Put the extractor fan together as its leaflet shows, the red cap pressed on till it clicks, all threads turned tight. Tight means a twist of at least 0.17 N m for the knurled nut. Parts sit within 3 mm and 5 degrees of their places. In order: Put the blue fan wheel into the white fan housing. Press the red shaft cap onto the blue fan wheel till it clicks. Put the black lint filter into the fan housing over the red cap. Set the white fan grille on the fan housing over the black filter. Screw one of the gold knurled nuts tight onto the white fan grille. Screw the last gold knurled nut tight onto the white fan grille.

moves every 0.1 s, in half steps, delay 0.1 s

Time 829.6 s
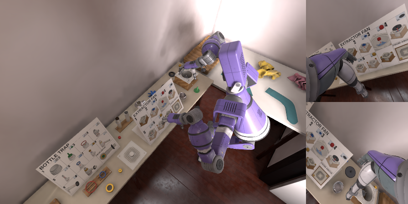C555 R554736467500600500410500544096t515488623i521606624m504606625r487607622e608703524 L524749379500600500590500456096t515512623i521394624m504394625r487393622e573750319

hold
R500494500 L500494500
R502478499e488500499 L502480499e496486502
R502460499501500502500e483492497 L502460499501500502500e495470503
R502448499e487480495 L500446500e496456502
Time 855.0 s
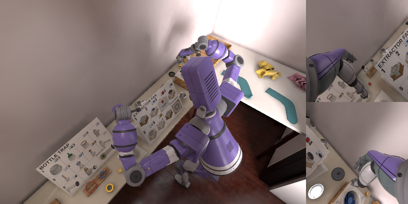C555 R548732496500600500408500539036t515521625i524572626m506572625r490540566e635721482 L447730382500600500552500415096t515512623i521394624m504394625r487393622e469723300

R499494496500502500500
hold
hold
hold
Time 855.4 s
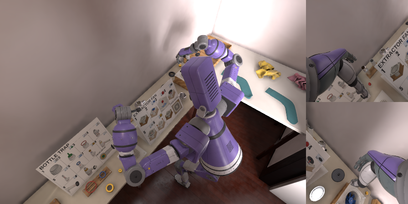C555 R547730495500600500409500541036t515521625i524572626m506572625r490540566e633720482 L447730382500600500552500415096t515512623i521394624m504394625r487393622e469723300

B499501500
B498504499
B497508499
R499500498 B496511498
B495514498
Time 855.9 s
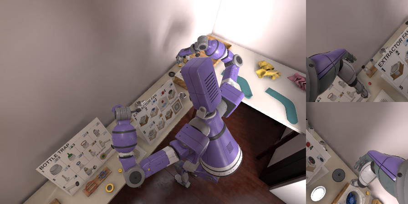C555 R547730493500600500409500541036t515521625i524572626m506572625r490540566e633720481 L447730380500600500552500414096t515512623i521394624m504394625r487393622e469723298

B494517497
B492520496
B491523496
B490525496
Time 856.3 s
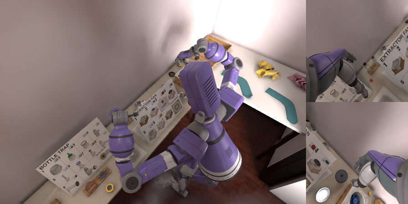C555 R545730486500600500409500542036t515521625i524572626m506572625r490540566e631720474 L444730375500600500551500414096t515512623i521394624m504394625r487393622e466723293

B490527495
B489530494
B488532494
B487535494
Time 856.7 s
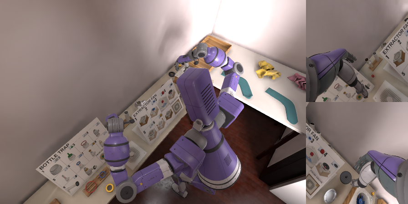C555 R542730475500600500410500543036t515521625i524572626m506572625r490540566e628720462 L440730365500600500550500413096t515512623i521394624m504394625r487393622e460723283

B486536494
B486537494
B485538493
B485539493
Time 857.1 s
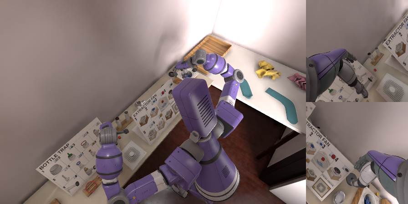C555 R538730460500600500411500545036t515521625i524572626m506572625r490540566e624720446 L434730352500600500548500412096t515512623i521394624m504394625r487393622e453723270

B485541493
B484542493
B484542492
B484542492
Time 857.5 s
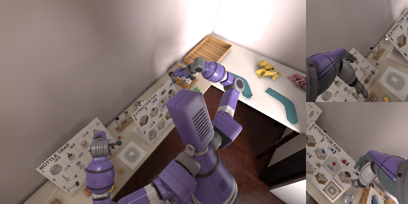C555 R534730444500600500412500547036t515521625i524572626m506572625r490540566e620720429 L427730338500600500546500411096t515512623i521394624m504394625r487393622e445723256

B484542493
B484541493
B484541493
B485539493
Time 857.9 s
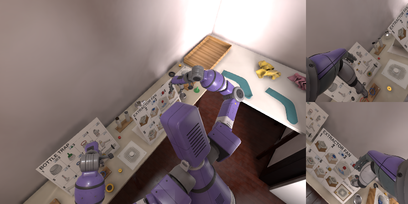C555 R529730428500600500413500549036t515521625i524572626m506572625r490540566e615720410 L421730324500600500544500410096t515512623i521394624m504394625r487393622e436723242

B486538493
B486537493
B486536494
B487535494
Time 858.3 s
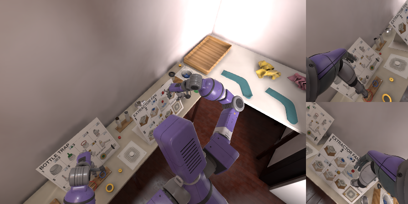C555 R525730413500600500414500550036t515521625i524572626m506572625r490540566e610720394 L414730312500600500543500410096t515512623i521394624m504394625r487393622e428723229

B488532495
B489530495
B490527495
B490525495
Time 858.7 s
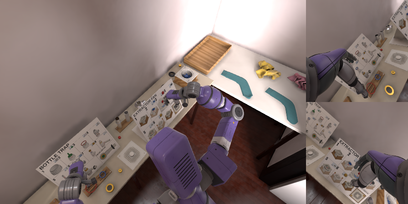C555 R520730401500600500414500552036t515521625i524572626m506572625r490540566e605720380 L408730301500600500541500409096t515512623i521394624m504394625r487393622e420723218

B491523496
B492520497
B494517497
B495513497
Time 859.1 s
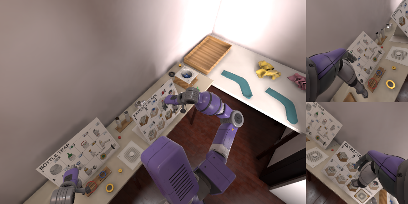C555 R517730392500600500415500553036t515521625i524572626m506572625r490540566e601720370 L404730294500600500540500408096t515512623i521394624m504394625r487393622e415723210

B496510498
B497507499
B498504499
hold
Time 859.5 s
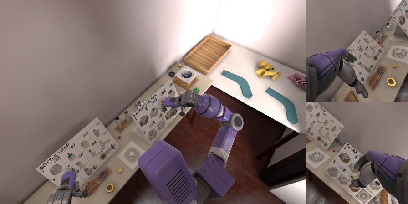C555 R516730389500600500415500553036t515521625i524572626m506572625r490540566e600720365 L402730291500600500540500408096t515512623i521394624m504394625r487393622e413723207

hold
hold
hold
hold
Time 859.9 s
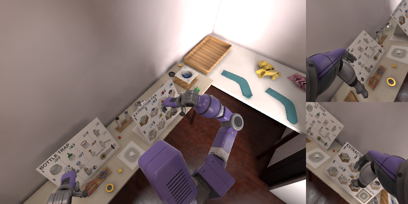C555 R516730389500600500415500553036t515521625i524572626m506572625r490540566e600720365 L402730291500600500540500408096t515512623i521394624m504394625r487393622e412723206

R480500498t500502500i500499500m500499500
R456502498500502500500
R425506497t500501500
R405506495500504500500
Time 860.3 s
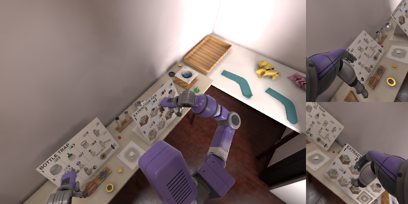C555 R511730388500600500416500554033t515523625i524571626m506571625r490540566e596720367 L402730291500600500540500408096t515512623i521394624m504394625r487393622e412723206

R391506493500504500500
R385506493501506501500
R382508493e398486524
R382506493501504501500
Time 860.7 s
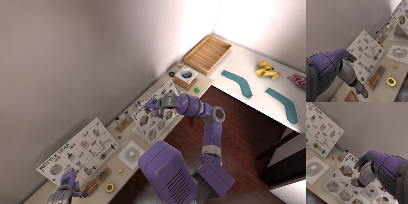C555 R488731387501600500417501556033t515523625i524571626m506571625r490540566e577718374 L402730291500600500540500408096t515512623i521394624m504394625r487393622e412723206

R382506493501504501500
R381506492501506501500
R381506495
R379506494500504503500
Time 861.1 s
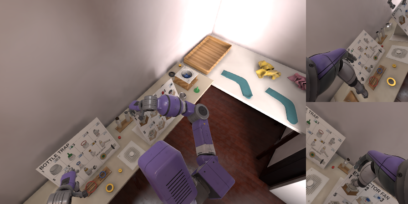C555 R464733385501600500419501559033t515523625i524571626m506571625r490540566e555716376 L402730291500600500540500408096t515512623i521394624m504394625r487393622e412723206

R382510493500504503500
R386516495501506501500e396490469
R394536496e409498467
R409560496501504501500
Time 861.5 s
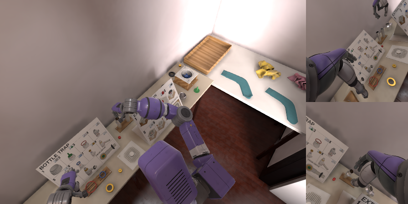C555 R439735384501600499421501562033t515523625i524571626m506571625r490540566e532714371 L402730291500600500540500408096t515512623i521394624m504394625r487393622e412723206

R439590499
R465606500
R487618502
R499618501e513558509
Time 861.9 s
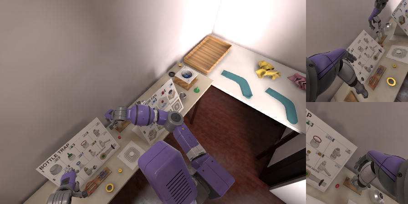C555 R428754383501600500422501563033t515523625i524571626m506571625r490540566e521720367 L402730291500600500540500408096t515512623i521394624m504394625r487393622e412723206

R501620501
R500618500
R500608500
R501596501
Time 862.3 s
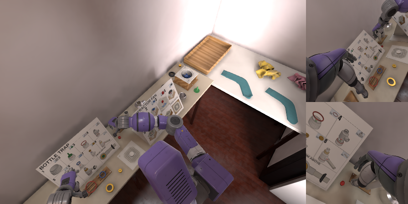C555 R428778383500600500422500563033t515523625i524571626m506571625r490540566e522733368 L402730291500600500540500408096t515512623i521394624m504394625r487393622e412723206

R501572501
R500550500
R500524500
R500508500e500496500
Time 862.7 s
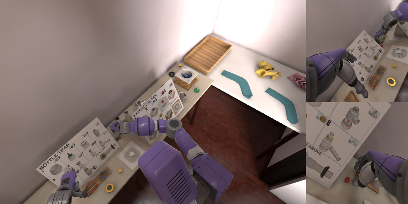C555 R428792383500600500422500563033t515523625i524571626m506571625r490540566e523741367 L402730291500600500540500408096t515512623i521394624m504394625r487393622e412723206

hold
hold
R500516500
R500532500
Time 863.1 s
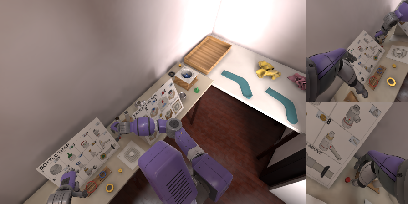C555 R428792383500600500422500563033t515523625i524571626m506571625r490540566e523741367 L402730291500600500540500408096t515512623i521394624m504394625r487393622e412723206

R500548500
R497552500
R497546500
R499538499
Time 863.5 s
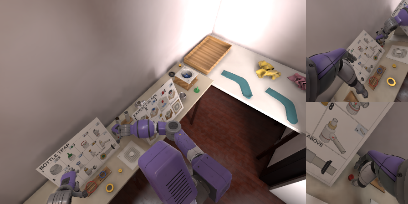C555 R428802384500600500422500563033t515523625i524571626m506571625r490540566e522745365 L402730291500600500540500408096t515512623i521394624m504394625r487393622e412723206

R500528500
R500524500
R500514500
hold
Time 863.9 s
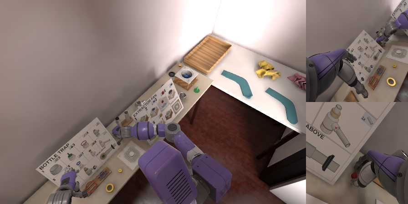C555 R427807383500600500422500563033t515523625i524571626m506571625r490540566e522748364 L402730291500600500540500408096t515512623i521394624m504394625r487393622e412723206

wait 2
Rt500506500i500494500m500495500
hold
Rt500506500i500494500m500495500
Rt500505500i500494500m500495500
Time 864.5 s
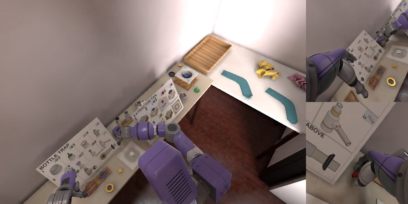C555 R428808383500600500422500563025t515527625i524567626m506567625r490540566e522749364 L402730291500600500540500408096t515512623i521394624m504394625r487393622e412723206

Rt500505500i500494500m500495500
Rt500505500i500494500m500495500
Rt500500499i499493500m500495500
Rt500506498i499497499m500498499
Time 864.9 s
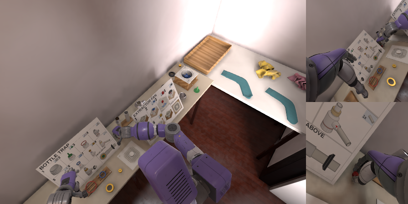C555 R427808383500600500422500563015t515531625i524561626m506562626r490540566e522749364 L402730291500600500540500408096t515512623i521394624m504394625r487393622e412723206

Rt501512496i499496498m500496498r500500497
Rt502518495i499495497m500495497
R500490500r500500497
R500470500t501515496i498493498m500493497r500500497
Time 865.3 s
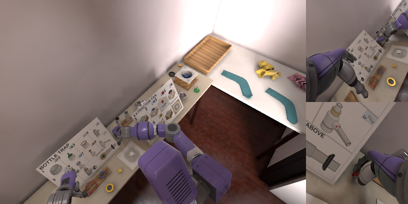C555 R428808383500600500422500563013t515532624i524560626m506562626r490540564e522749364 L402730291500600500540500408096t515512623i521394624m504394625r487393622e412723206

R500444500t501514496r500500497e505470512
R501424499r500500497e508458515
R506406497e509452517
R505398494500500500500i499492497r500501497e506450514
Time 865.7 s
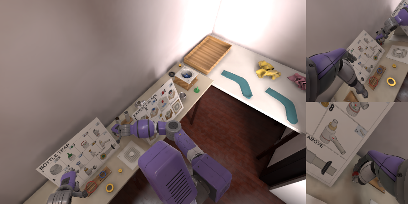C555 R428797383500600500422500563013t515533624i524560626m506562626r490540560e523744366 L402730291500600500540500408096t515512623i521394624m504394625r487393622e412723206

R507390493e505446512
R507388493e505444510
R507390490r500501499
R507390490t501512496i499494498r500501499
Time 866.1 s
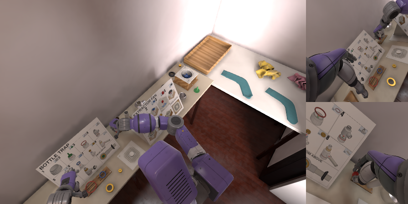C555 R429775382499600500422499563013t515533624i524559625m506562626r490541557e524733369 L402730291500600500540500408096t515512623i521394624m504394625r487393622e412723206

R508390491
R510392492r500501499
R519394493e508442500
R538400497500498500500
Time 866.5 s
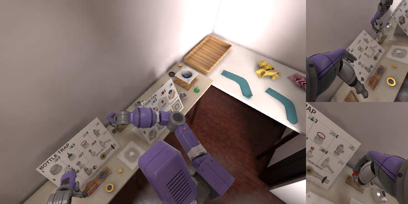C555 R431753380499600500422500563013t515533624i524559625m506562625r490542556e524722369 L402730291500600500540500408096t515512623i521394624m504394625r487393622e412723206

R561418501
R584442506500498500500
R598466510500496500500t502514496
R607482513499496499500
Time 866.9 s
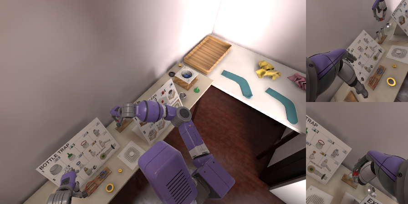C555 R442736380499600501421499562013t515533624i524559625m506562625r490543556e533714372 L402730291500600500540500408096t515512623i521394624m504394625r487393622e412723206

R611490514499496499500i498493498
R608494511499496499500e604508513
R610496513500494497500e605506506
R613496513e606508499
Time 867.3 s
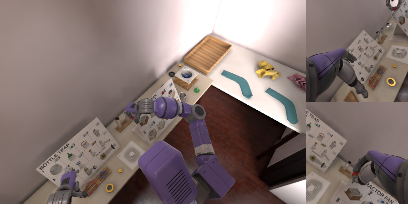C555 R464732383499600501420499559013t516533624i524559626m506562625r490543556e553716376 L402730291500600500540500408096t515512623i521394624m504394625r487393622e412723206

R611494514499496499500e602512492
R611494514499496499500e604508483
R607496513499494499500
R610494513
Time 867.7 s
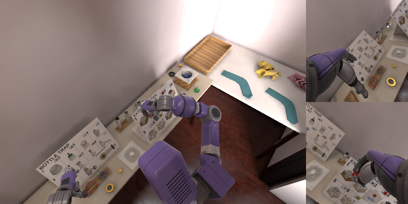C555 R487731385499600501418499557013t516533624i524559626m506562625r490543556e575718375 L402730291500600500540500408096t515512623i521394624m504394625r487393622e412723206

R605498511499496499500
R591494509499496499500
R574496510
R553496507499498499500t501512497i499494498
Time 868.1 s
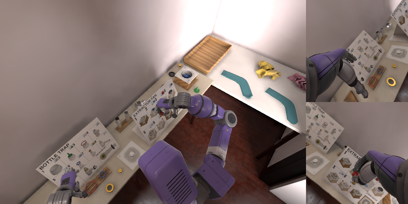C555 R509730388499600501416499554013t516533624i524559626m506562625r490543556e594720368 L402730291500600500540500408096t515512623i521394624m504394625r487393622e413723206

R531498504t501509497i499495498m500494497
hold
R503500500t501510497
Ri499496499
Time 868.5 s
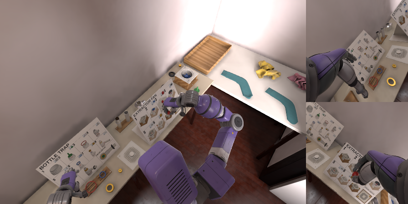C555 R516730388500600500415500553013t515532624i524559625m506561625r490543556e600720364 L402730291500600500540500408096t515512623i521394624m504394625r487393622e413723206

R500500500
hold
Li501500500r500508501
Li502500500m501500500r500538496
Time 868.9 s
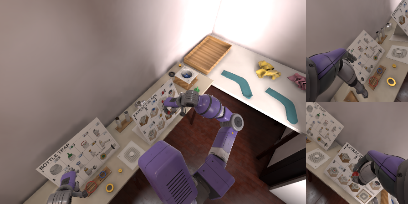C555 R516730388500600500415500553013t516532624i524560626m507561625r490543556e600720364 L402730291500600500540500408096t515512623i521394624m504394625r487393622e413723206

Lm502500500r502563471
Li502500500r502553451
Lr503526455
Lr501504473
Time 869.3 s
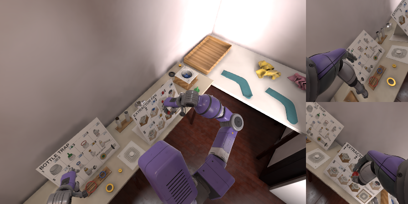C555 R516730388500600500415500553013t516532624i524560626m507561625r490543556e600720364 L402730291500600500540500408096t515512623i523395624m506394625r489456594e412722206

Lr500500490
Lr500499495
L505506507500504500500t500495501i500509501m500506500
L514516518500510500500t500489501i500514501m500511500r500500499
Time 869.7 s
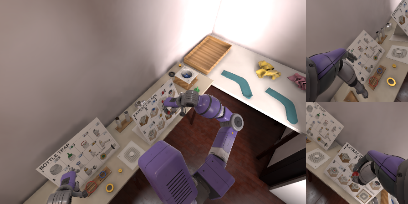C555 R516730388500600500415500553013t516532624i524560626m507561625r490543556e600720365 L402730291500600500540500408096t515512623i524395624m506394625r490460567e413723206

L527530533500518500500t500489501i500513500m500512500
L536540546500526500500t500487500i500511500m500512500
Rt501512497i499495498 L544550556500532500500t500488500i500512500m500512500
L549556563500536500500t500488500i500512500m500512500
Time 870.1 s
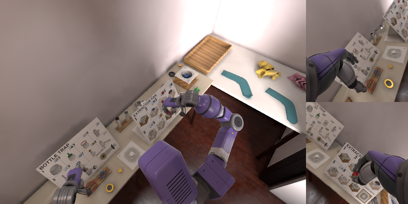C555 R516730388500600500415500553013t516532624i524560626m507561625r490543556e600720364 L407736297500600500528500404075t515499624i524411625m506407625r490460566e411724209

Ri499494498m499494498 L553558567501538499500t500488500i500505500m500512500
Rt501513496 L555560568501538499500t500496500i500504500m500505500
L555562568501538499500t500497500m500504500
L555562568500538500500i500502500
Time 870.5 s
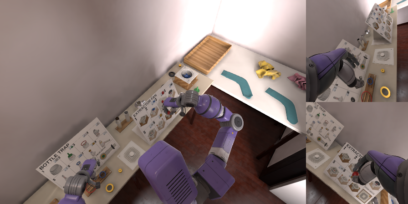C555 R516730388500600500415500553013t516532624i524559625m506562625r490543556e600720365 L418747310500600500502500400049t515486624i524421625m506421625r490460566e409730219

L555560568500538500500t500490499i499505499m500506499r500500498
Rm500493497 L555560568501540501500t500499500i500501500m500501500r500500501e498530568
L552560565503538500500t499500500i500499500r500500501
Rt501513496i499493498 L552558565501538499500t500503500
